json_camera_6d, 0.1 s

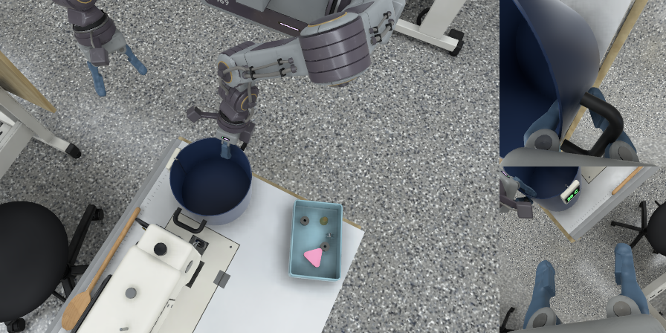R -247 -169 756, 19 65 74, -82 52 -24, 72. L -49 -39 903, -15 59 79, 35 -72 60, 8. Camera 918, -1 -35 -94
{"right": {"position": [-0.247, -0.169, 0.756], "rotation": [0.545, 0.555, -0.628, -0.816, 0.524, -0.244], "gripper": 0.072}, "left": {"position": [-0.049, -0.039, 0.903], "rotation": [-0.926, -0.367, 0.093, 0.346, -0.719, 0.603], "gripper": 0.008}}

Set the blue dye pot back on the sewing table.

{"right": {"position": [-0.247, -0.168, 0.756], "rotation": [0.545, 0.555, -0.629, -0.816, 0.525, -0.244], "gripper": 0.072}, "left": {"position": [-0.050, -0.033, 0.913], "rotation": [-0.925, -0.372, 0.081, 0.340, -0.712, 0.614], "gripper": 0.006}}
